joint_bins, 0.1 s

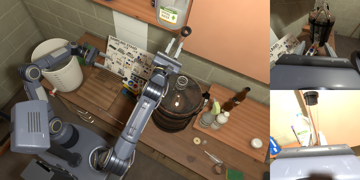R joints -30 1 -21 65 -7 12 2, 564 -307 799, 97 5 25, 11 -96 -27, 27. L joints 10 26 6 84 55 69 -106, 553 108 395, 23 -93 -29, -97 -23 -1, 69. Torso joints 580. Base. Camera 8 -456 1448, 39 25 -89, 51 -86 -2

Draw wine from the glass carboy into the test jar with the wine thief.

127 133 130 105 124 147 118 0 128 128 128 128 128 128 128 159 128 128 128 128
